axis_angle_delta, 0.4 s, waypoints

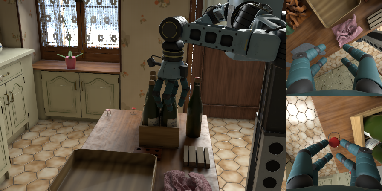R 372 -355 204, 1 0 -100, 21 98 0, 25, tips 18 -20 131, 19 21 132, -19 12 129, -19 -12 129. L 308 439 393, 0 0 -100, -52 -85 0, 38, tips 19 27 131, 19 -27 131, -19 -27 131, -19 26 131. Base. Camera 245 1291 724, 16 -93 -34, -98 -17 1

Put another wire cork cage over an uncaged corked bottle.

right position: 0.6 7.8 13.6; rotation: -0.01 0.05 1.00 10.8; gripper: 1.0; thumb: 0.0 0.5 -0.1; index: 0.0 -0.9 -0.2; middle: 0.0 0.0 0.0; ring: 0.0 0.0 0.0
left position: 0.0 0.0 0.0; gripper: 3.8; thumb: 0.0 0.0 0.0; index: 0.0 -0.1 0.0; middle: 0.0 0.0 0.0; ring: 0.0 0.0 0.0
